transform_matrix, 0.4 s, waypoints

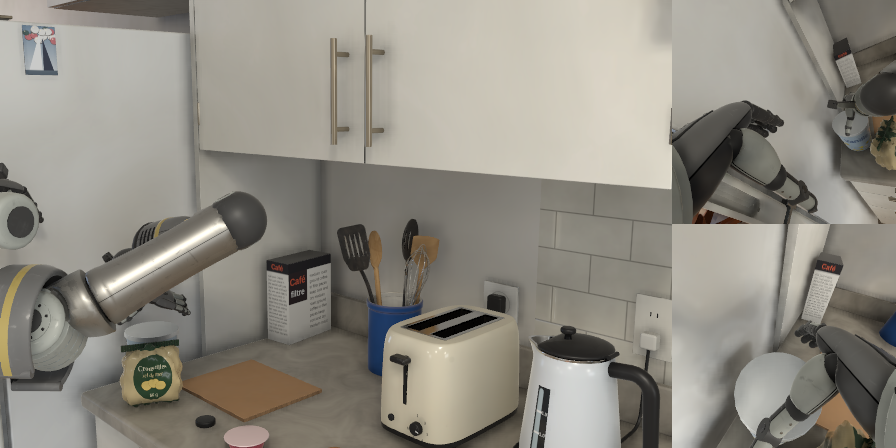R 561 -225 143, 35 39 -85, 75 -66 0, 81, tips 13 -31 89, 18 110 90, 3 111 91, -10 111 87, -26 105 70. L 377 -58 370, 18 -17 -97, -97 13 -21, 81, tips 13 10 103, 18 -89 104, 3 -90 105, -11 -90 102, -24 -88 86. Camera -873 -655 596, 98 2 -17, 2 -100 0
right matrix: 0.566 0.747 0.348 0.561 0.639 -0.665 0.388 -0.225 0.521 0.003 -0.854 0.143; gripper: 0.081; thumb: 0.013 -0.031 0.089; index: 0.018 0.110 0.090; middle: 0.003 0.111 0.091; ring: -0.010 0.111 0.087; little: -0.026 0.105 0.070
left matrix: -0.164 -0.969 0.183 0.377 -0.977 0.134 -0.167 -0.058 0.138 -0.206 -0.969 0.370; gripper: 0.081; thumb: 0.013 0.010 0.103; index: 0.018 -0.089 0.104; middle: 0.003 -0.090 0.105; ring: -0.011 -0.090 0.102; little: -0.024 -0.088 0.086

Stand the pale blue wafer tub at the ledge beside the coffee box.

right matrix: 0.567 0.747 0.347 0.560 0.638 -0.665 0.388 -0.227 0.520 0.002 -0.854 0.116; thumb: 0.012 -0.032 0.089
left matrix: -0.161 -0.970 0.183 0.377 -0.978 0.132 -0.164 -0.058 0.135 -0.205 -0.969 0.370
